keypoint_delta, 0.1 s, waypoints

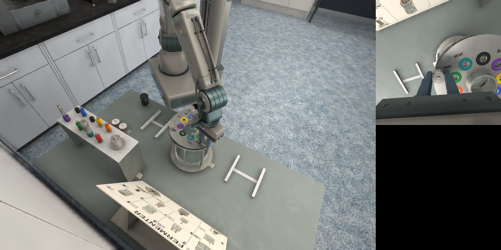R 83 604 416, 1 100 0, -69 0 73, 25. Base. Camera 840, 2 77 64, 100 -3 0

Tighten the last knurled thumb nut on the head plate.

R500499501465500491534500506 B500500500
